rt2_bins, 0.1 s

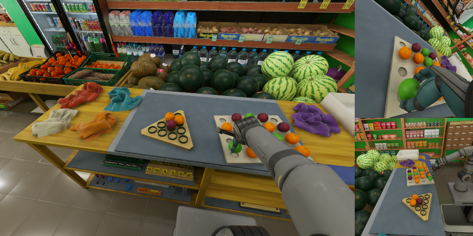R 397 -28 83, -8 5 -100, 86 -51 -9, 48, tips 13 9 104, 17 70 105, 3 69 105. Base. Camera 21 170 577, 72 10 -69, 14 -99 0

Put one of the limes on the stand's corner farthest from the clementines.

0 131 146 133 128 128 139 150 128 128 128 128 128 128 128 128 128 128 128 128
